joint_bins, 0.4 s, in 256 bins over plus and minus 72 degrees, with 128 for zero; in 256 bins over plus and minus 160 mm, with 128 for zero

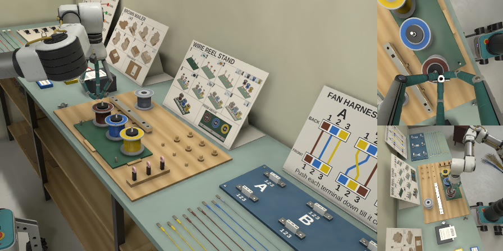R joints 110 34 -91 118 103 -90 -52, 523 -51 132, 0 0 -100, -71 70 0, 12, tips 0 -10 199, 12 7 199, -11 7 200. Torso joints 268. Base. Camera 295 -1312 747, 37 78 -50, 91 -40 5

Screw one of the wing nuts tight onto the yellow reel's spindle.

130 144 127 123 127 124 121 0 128 128 128 128 128 128 128 128 128 129 128 128 128
